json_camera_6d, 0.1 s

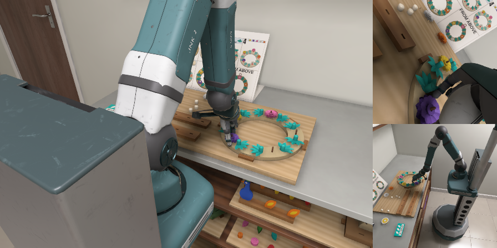R 153 41 909, 19 84 51, 32 -54 78, 37, tips 15 11 124, 15 80 125, 6 45 64. Base. Camera 595, -3 -83 -56
{"arm": {"position": [0.153, 0.041, 0.909], "rotation": [-0.929, -0.016, 0.369, 0.318, -0.539, 0.780], "gripper": 0.037, "thumb": [0.015, 0.011, 0.124], "index": [0.015, 0.080, 0.125], "middle": [0.006, 0.045, 0.064]}, "base": [0.000, 0.000, 0.000]}

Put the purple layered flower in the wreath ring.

{"arm": {"position": [0.154, 0.041, 0.910], "rotation": [-0.930, -0.015, 0.367, 0.317, -0.538, 0.781], "gripper": 0.039, "thumb": [0.016, 0.011, 0.124], "index": [0.015, 0.085, 0.125], "middle": [0.006, 0.045, 0.064]}, "base": [0.000, 0.000, 0.000]}
